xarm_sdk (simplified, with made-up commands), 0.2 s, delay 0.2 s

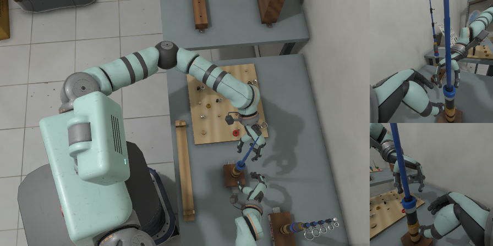R 493 -144 159, -8 70 -71, 99 12 0, 38, tips 13 14 104, 18 64 105, 4 65 105. L 518 -75 201, -47 -33 -82, -58 82 0, 25, tips 13 -14 104, 12 -65 105, 5 -37 62. Base. Camera 225 -274 1305, 12 32 -94, 93 -37 0
right.set_servo_cartesian([492.7, -144.3, 158.9, -179.9, -44.9, 96.5])
right.set_gripper_position(396)
right.move_thumb(13.1, 14.3, 104.3)
right.move_index(17.7, 64.2, 105.5)
right.move_middle(3.6, 64.7, 105.5)
left.set_servo_cartesian([518.5, -75.0, 201.2, -179.8, -35.0, -145.0])
left.set_gripper_position(258)
left.move_thumb(13.4, -13.8, 104.1)
left.move_index(12.4, -65.1, 105.1)
left.move_middle(5.2, -36.7, 62.4)
base.move(0.0, 0.0, 0.0)

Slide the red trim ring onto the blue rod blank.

right.set_servo_cartesian([492.4, -144.3, 158.7, -179.8, -44.9, 96.5])
right.set_gripper_position(403)
right.move_thumb(12.9, 14.3, 104.2)
right.move_index(17.7, 64.1, 105.5)
right.move_middle(3.7, 64.9, 105.5)
left.set_servo_cartesian([520.4, -72.0, 201.6, -179.9, -35.1, -142.4])
left.set_gripper_position(279)
left.move_thumb(12.4, -11.8, 105.1)
left.move_index(12.4, -68.1, 106.1)
left.move_middle(5.2, -36.8, 62.5)
